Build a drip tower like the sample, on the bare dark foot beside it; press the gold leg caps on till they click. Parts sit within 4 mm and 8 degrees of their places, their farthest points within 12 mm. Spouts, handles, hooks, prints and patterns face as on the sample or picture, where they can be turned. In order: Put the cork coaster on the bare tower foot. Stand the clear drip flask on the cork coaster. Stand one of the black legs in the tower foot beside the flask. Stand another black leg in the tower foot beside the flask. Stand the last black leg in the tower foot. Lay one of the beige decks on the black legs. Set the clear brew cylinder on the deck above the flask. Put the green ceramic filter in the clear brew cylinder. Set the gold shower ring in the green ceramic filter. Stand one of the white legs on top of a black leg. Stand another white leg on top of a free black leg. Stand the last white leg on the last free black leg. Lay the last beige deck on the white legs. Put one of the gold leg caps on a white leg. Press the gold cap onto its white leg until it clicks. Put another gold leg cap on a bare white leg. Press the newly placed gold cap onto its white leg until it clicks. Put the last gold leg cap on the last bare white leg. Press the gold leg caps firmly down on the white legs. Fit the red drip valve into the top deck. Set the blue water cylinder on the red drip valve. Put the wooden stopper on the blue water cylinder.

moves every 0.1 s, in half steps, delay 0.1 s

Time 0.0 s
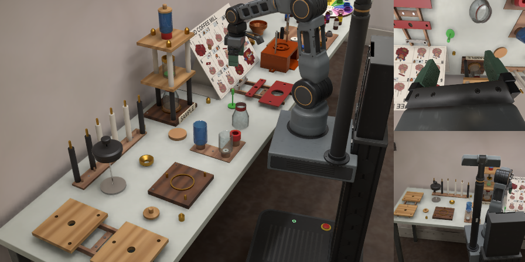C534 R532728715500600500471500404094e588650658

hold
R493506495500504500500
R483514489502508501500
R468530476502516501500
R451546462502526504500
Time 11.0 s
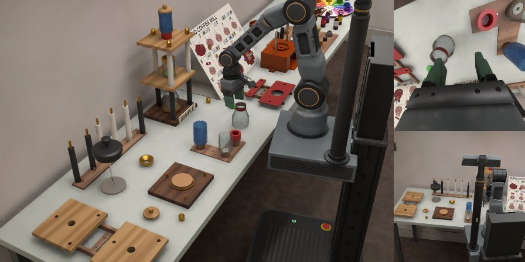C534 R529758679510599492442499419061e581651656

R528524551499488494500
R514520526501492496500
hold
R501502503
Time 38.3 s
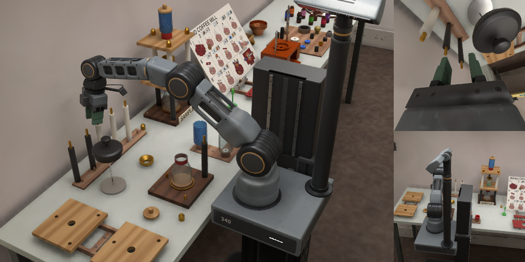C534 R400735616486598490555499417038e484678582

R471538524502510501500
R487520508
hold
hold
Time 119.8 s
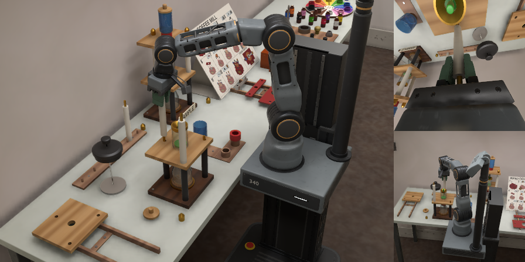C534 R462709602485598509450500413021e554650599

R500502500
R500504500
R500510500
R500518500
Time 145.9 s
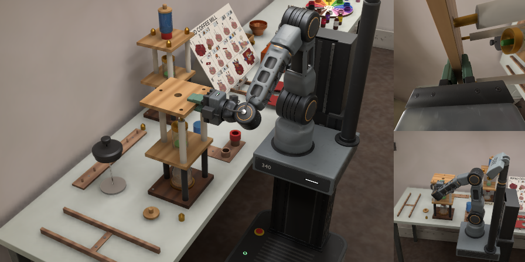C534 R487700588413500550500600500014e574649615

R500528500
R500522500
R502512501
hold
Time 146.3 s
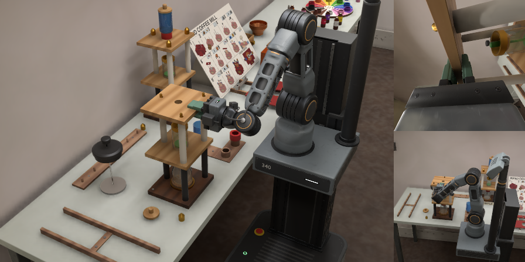C534 R487706588413500550500600500014e571650612

hold
hold
R500502500499500497518
hold
R500502500500500500500
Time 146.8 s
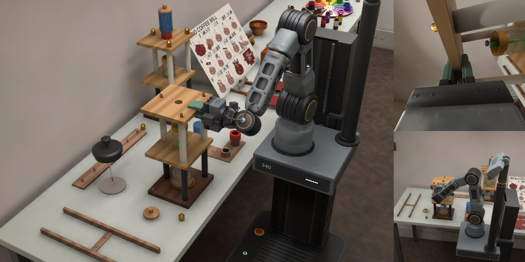C534 R487706588413500550501600500014e571650612

hold
hold
hold
R508500496
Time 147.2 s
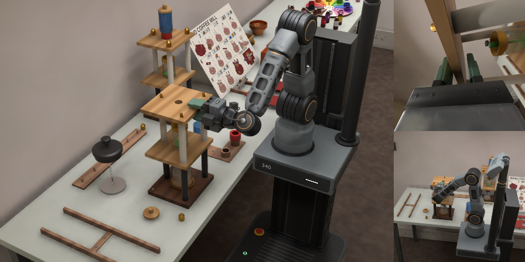C534 R487706588413500550500600500032e571650612

R523500487
R543500476500502500500
R561498467497504501500
R571494474492508502500
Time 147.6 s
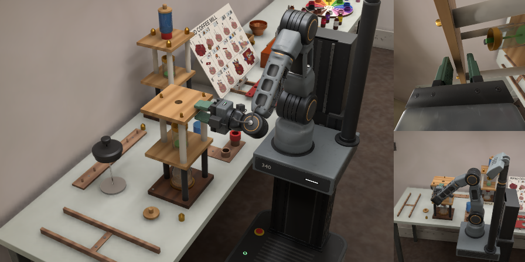C534 R494706584414500551500600500032e572650612

R571488495486516503500
R561478527482522502500
R546470560478524504500
R532470585477526506500
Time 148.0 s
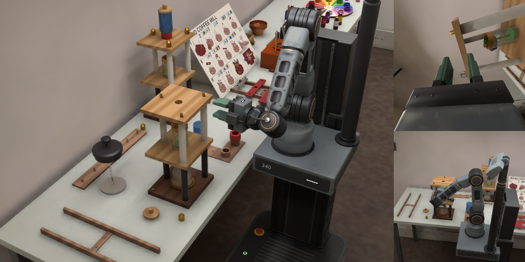C534 R508703585420505560498599488032e576649615

R520474598477528506500
R509478603475528505500
R502484603474528506500
R498492605476528508505
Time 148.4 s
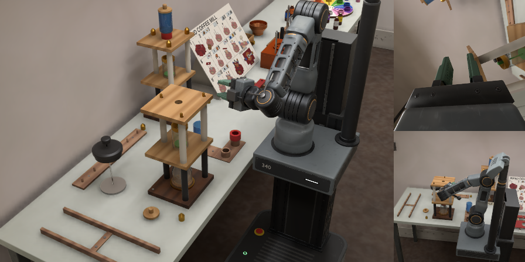C534 R512697607434515573489595471032e585650631

R496498606476526508500
R492504608476526508500
R490512607476526508500
R488518603474526509500
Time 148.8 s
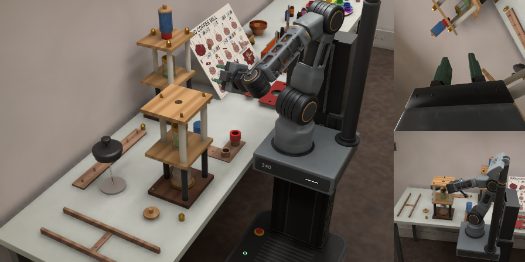C534 R511698630448526581477587457037e598653638

R488524603474524509500
R488530603474524509500
R487536600474524509500
R487542597474522509500
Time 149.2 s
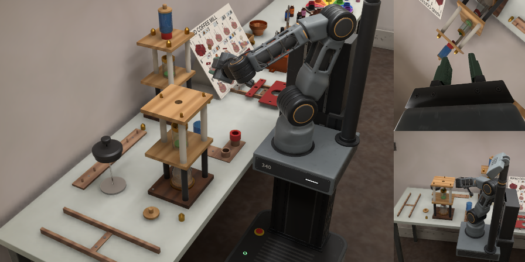C534 R509704653462539584462576447037e606654629

R488546596477522509500
R489550594476520510500
R489556594474520509500
R491558591474520509500
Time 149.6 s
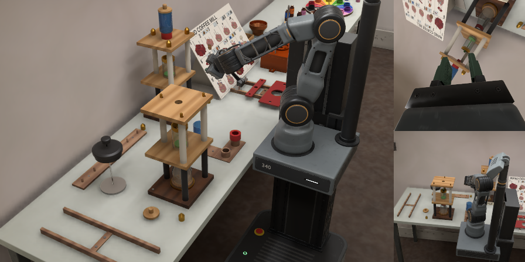C534 R506714674472552580448562441037e597651619

R494562588474518509500
R495566586474518509500
R496568584476516508500
R496570584476516508500
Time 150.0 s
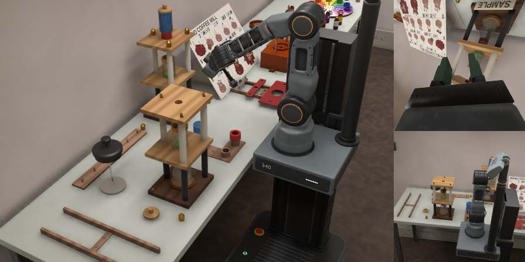C534 R505728693479566572436546439037e580649621

R498572581474516509500
R499574579474514509500
R499574579476514508500
R500576575476514508500
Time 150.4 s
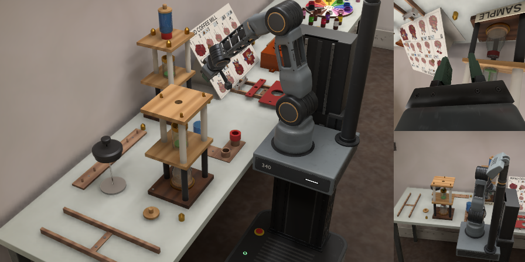C534 R505744711482577561426530439037e564651634

R501578573474514506500
R501580573474512506500
R500582568476512508500
R499584562476512508500
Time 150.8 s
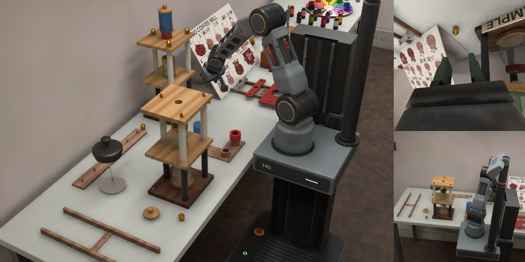C534 R505762727483587546419514443037e554660652

R497586558475512505500
R494578547478510504500
R494558527485506504500
R497534512492504502500
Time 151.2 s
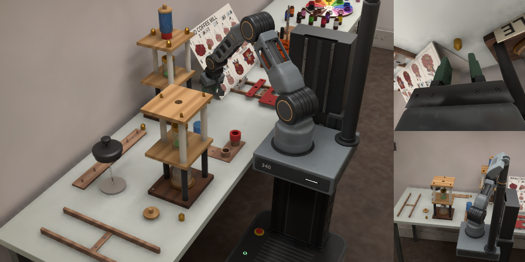C534 R504779738483593532414502449037e547673669

R499514504
hold
hold
R498510503
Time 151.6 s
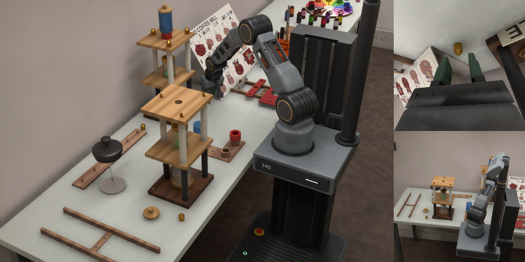C534 R504782739483594530414500450037e546677672

R497522508
R495532511
R494534513
R494528508
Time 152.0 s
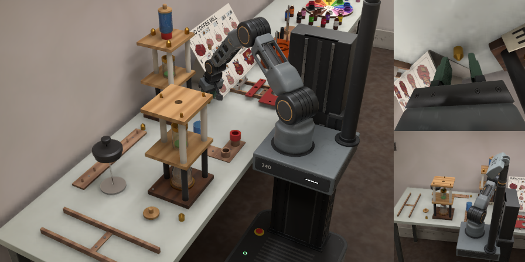C534 R503788741483594530414500450037e545680674

R497518505
R499508502
hold
hold
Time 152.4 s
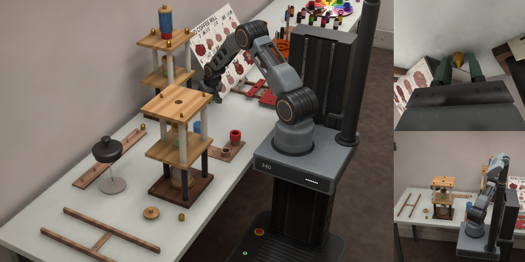C534 R502791742483594530414500450037e543684676

R500500500499500502463
hold
hold
hold
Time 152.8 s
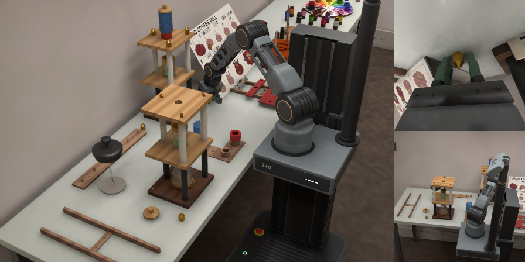C534 R502791742482594529414499450030e543684676

hold
hold
hold
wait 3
R501486498
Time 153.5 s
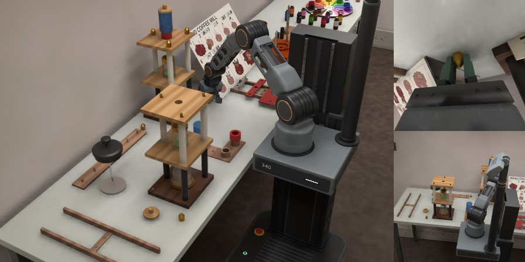C534 R502791742482594529414499450019e543684676

R504470491500496500500
R514460469500486500500
R524454444500478500500
R524444426500474500500
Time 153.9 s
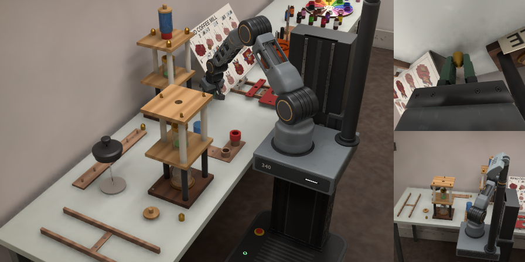C534 R504784737480594528417499444019e546679673

R518438418500472500500
R513432414498474499500
R507430415498476499500
R503428415498480499500
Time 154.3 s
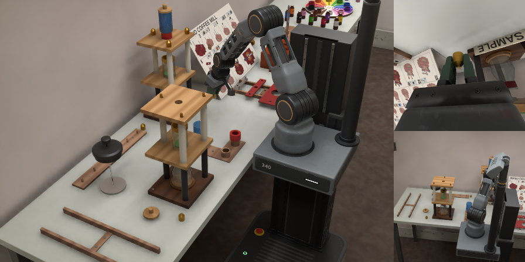C534 R508770719475594524430500429019e553664660

R501428413500484500500
R500428415500488500500
R498428414498492499500
R495430415498498499500
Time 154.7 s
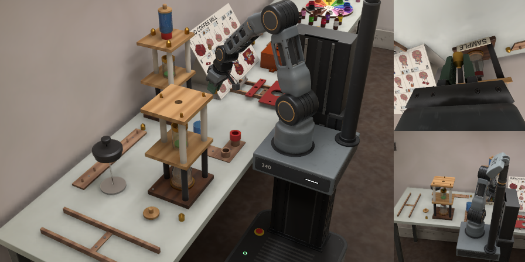C534 R508754700473594522438500421019e562654642

R494430416497502501500
R494430416497506501500
R494430416498510499500
R493432415498512499500
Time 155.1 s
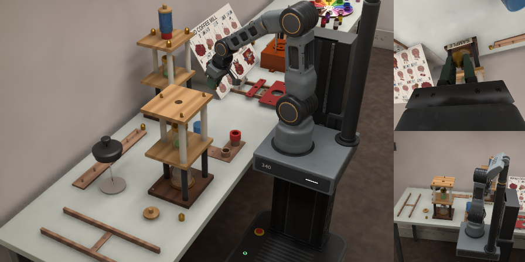C534 R507739682473594522436499423019e575649626

R491432414500514500500
R489432413500510500500
R488432412497506501500
R488434412
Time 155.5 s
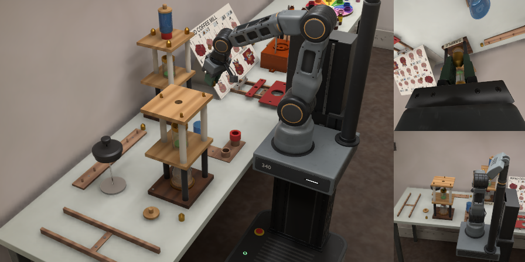C534 R505724663475594524430500428019e588649617

R488438412
R486438411
R485440408
R487442406
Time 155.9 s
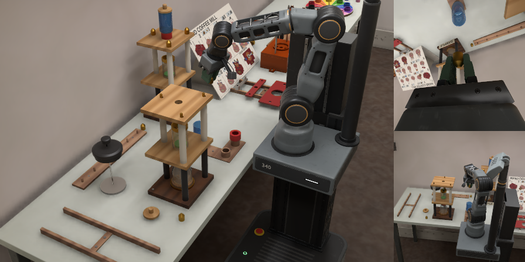C534 R502710643475594523430499429019e597651618

R485446405
R484450402
R484454402
R484464402
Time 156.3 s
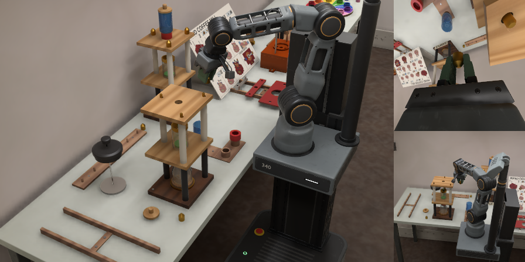C534 R499699622475594523430499429019e596651624

R484476407
R487492431
R494504459
R498506482
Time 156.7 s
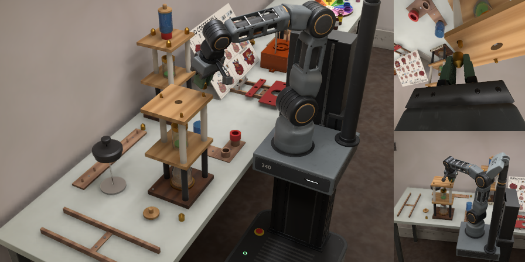C534 R496695606475594523430499429019e588649625

hold
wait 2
R498502499
R498506499
R501510498
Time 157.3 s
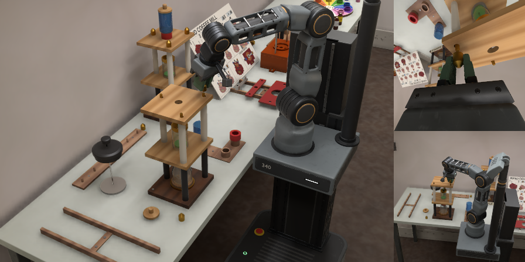C534 R496696603475594523430499429019e587649625

R501512498502500501500
R500510500
R499510502
hold
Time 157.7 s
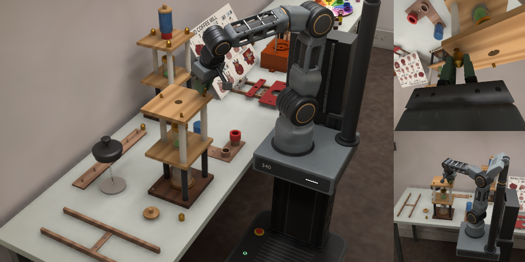C534 R496698603475594523430499429019e587649625

hold
hold
R500500500
R500494500
R500488500
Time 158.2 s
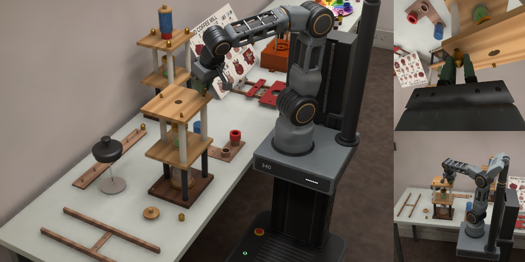C534 R496698603475594523430499429019e587649625

R500486500
R500490500
hold
hold
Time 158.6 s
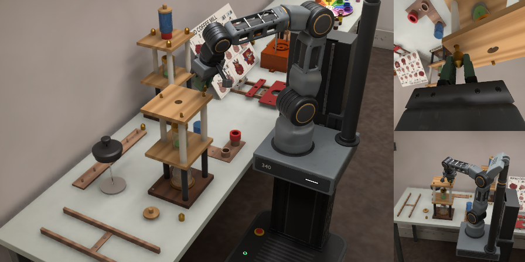C534 R496695603475594523430499429019e587649625

hold
hold
hold
R500502500
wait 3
R500502500
R500504500
